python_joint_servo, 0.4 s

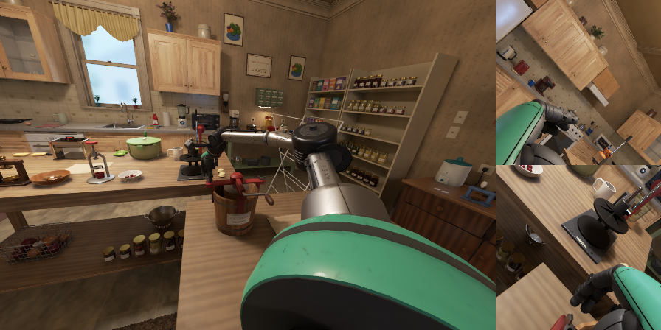R joints -32 114 25 74 92 -50 33, 547 -579 1074, -1 -2 -100, 87 -50 0, 46, tips 15 16 125, 23 77 126, 6 77 125, -10 40 64, -22 39 57. L joints 17 -5 13 135 14 -45 67, 530 255 1245, 83 -54 9, -51 -82 -25, 96, tips 15 12 123, 21 -106 124, 4 -106 125, -13 -107 122, -28 -104 102. Torso joints 284. Base. Head -60 18. Camera 80 -81 1387, 45 -82 -35, -86 -50 7
right.servo_j([-0.554, 1.992, 0.431, 1.295, 1.609, -0.877, 0.579])
right.gripper.move(0.046)
right.move_thumb(0.015, 0.016, 0.125)
right.move_index(0.023, 0.077, 0.126)
right.move_middle(0.006, 0.077, 0.125)
right.move_ring(-0.010, 0.040, 0.064)
right.move_little(-0.022, 0.039, 0.057)
left.servo_j([0.294, -0.079, 0.225, 2.352, 0.236, -0.779, 1.161])
left.gripper.move(0.096)
left.move_thumb(0.015, 0.012, 0.123)
left.move_index(0.021, -0.106, 0.124)
left.move_middle(0.004, -0.106, 0.125)
left.move_ring(-0.013, -0.107, 0.122)
left.move_little(-0.028, -0.104, 0.102)
torso.move(0.284)
base.move(0.000, 0.000, 0.000)
head.move(-1.048, 0.320)

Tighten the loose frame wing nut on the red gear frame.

right.servo_j([-0.661, 1.875, 0.629, 1.207, 1.975, -0.849, -0.632])
right.move_thumb(0.015, 0.015, 0.125)
right.move_ring(-0.010, 0.041, 0.066)
right.move_little(-0.022, 0.039, 0.059)
left.servo_j([0.294, -0.080, 0.224, 2.353, 0.234, -0.780, 1.161])
head.move(-1.046, 0.320)
